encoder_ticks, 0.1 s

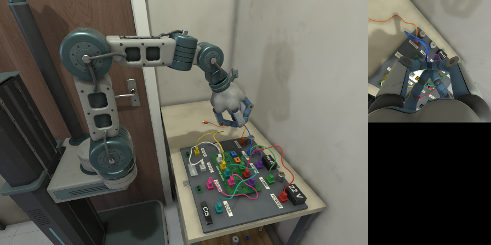R joints 56 -65 -4 110 6 47 94, 571 -101 188, 45 0 -89, -1 -100 0, 11, tips 0 -20 156, 19 0 156, 0 10 153, -10 0 153. Torso joints 542. Base. Camera 295 -598 562, 14 82 -56, 98 -20 -5
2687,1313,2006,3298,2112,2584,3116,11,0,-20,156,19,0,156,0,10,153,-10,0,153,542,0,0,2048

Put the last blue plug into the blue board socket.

2675,1312,1986,3344,2121,2568,3358,0,0,-9,151,2,2,147,0,1,147,-1,0,147,542,0,0,2048
